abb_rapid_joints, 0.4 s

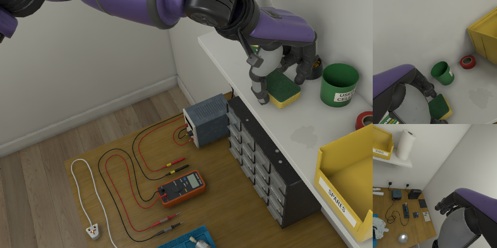R joints 137 8 -89 99 -81 91 -88, 552 103 184, 0 0 -100, 100 0 0, 168, tips 26 -19 216, 37 182 218, 7 183 219, -22 184 213, -49 181 180. L joints -13 116 15 87 84 -69 61, 714 899 36, 1 0 -100, -63 -77 -1, 50, tips 26 -29 218, 26 -134 220, 11 -76 130, -17 -71 116, -37 -68 104. Torso joints 634. Camera 831 221 745, -32 55 -77, 92 36 -13
T_ROB_R: MoveAbsJ [137.3,7.7,-89.3,99.3,-80.7,90.5,-88.4], vmax, fine, tool0;
T_ROB_R: g_MoveTo 168.0;
T_ROB_R: Set_thumb [26.2,-18.5,216.2];
T_ROB_R: Set_index [36.9,182.3,218.3];
T_ROB_R: Set_middle [6.9,183.1,219.3];
T_ROB_R: Set_ring [-21.9,183.8,212.8];
T_ROB_R: Set_little [-49.1,180.7,180.0];
T_ROB_L: MoveAbsJ [-13.3,116.4,14.9,87.1,83.8,-69.4,60.6], vmax, fine, tool0;
T_ROB_L: g_MoveTo 49.5;
T_ROB_L: Set_thumb [26.3,-29.3,217.9];
T_ROB_L: Set_index [26.4,-133.9,219.8];
T_ROB_L: Set_middle [10.9,-76.0,129.7];
T_ROB_L: Set_ring [-17.3,-70.6,115.6];
T_ROB_L: Set_little [-37.5,-68.1,104.4];
Set_torso [634.4];

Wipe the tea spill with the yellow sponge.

T_ROB_R: MoveAbsJ [137.3,7.8,-89.3,99.4,-80.7,90.5,-88.4], vmax, fine, tool0;
T_ROB_L: MoveAbsJ [-11.7,118.2,16.3,85.4,86.2,-72.2,58.3], vmax, fine, tool0;
T_ROB_L: g_MoveTo 48.6;
T_ROB_L: Set_thumb [26.3,-30.1,217.9];
T_ROB_L: Set_index [26.4,-133.5,219.8];
T_ROB_L: Set_middle [10.8,-75.8,130.2];
T_ROB_L: Set_ring [-17.4,-71.0,115.0];
T_ROB_L: Set_little [-37.1,-68.2,104.5];
